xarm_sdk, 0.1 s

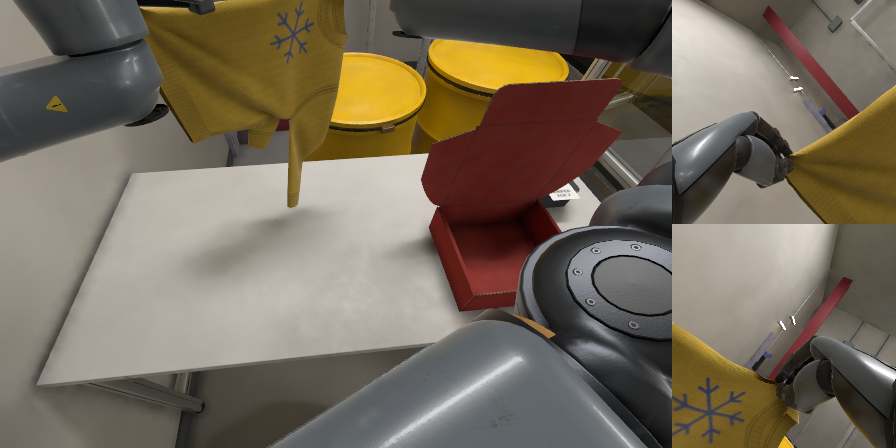R 666 -307 526, 67 4 -74, 74 4 68, 0, tips 16 43 121, 24 58 125, 6 58 125, -13 52 121. L 647 -16 519, 67 -1 -75, -75 1 -67, 0, tips 19 -44 121, 25 -60 125, 6 -58 125, -13 -53 121. Base. Head -29 53. Camera 116 -36 660, 53 -29 -80, -48 -88 0
right.set_servo_cartesian([665.5, -306.9, 525.7, 137.5, -0.3, 93.2])
right.set_gripper_position(0)
right.move_thumb(15.8, 43.4, 121.2)
right.move_index(24.4, 57.6, 124.9)
right.move_middle(5.6, 58.4, 124.9)
right.move_ring(-13.0, 51.8, 121.4)
left.set_servo_cartesian([647.4, -15.8, 519.0, -138.3, -0.2, -90.9])
left.set_gripper_position(0)
left.move_thumb(19.2, -44.2, 121.5)
left.move_index(24.7, -60.5, 125.1)
left.move_middle(5.6, -58.2, 124.9)
left.move_ring(-13.1, -52.6, 121.0)
base.move(0.0, 0.0, 0.0)
head.move(-28.5, 52.7)

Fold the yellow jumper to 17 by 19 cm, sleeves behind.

right.set_servo_cartesian([677.4, -278.8, 526.5, 137.5, -0.3, 95.7])
right.move_thumb(20.4, 66.4, 109.8)
right.move_index(22.5, 40.3, 117.7)
right.move_middle(5.6, 49.3, 120.4)
right.move_ring(-13.1, 52.3, 121.3)
left.set_servo_cartesian([647.7, 11.8, 519.8, -138.3, -0.2, -88.4])
left.move_thumb(20.7, -66.6, 109.4)
left.move_index(22.7, -40.6, 117.1)
left.move_middle(5.6, -49.5, 120.4)
left.move_ring(-13.2, -52.5, 121.0)
base.move(0.0, 0.0, -2.2)
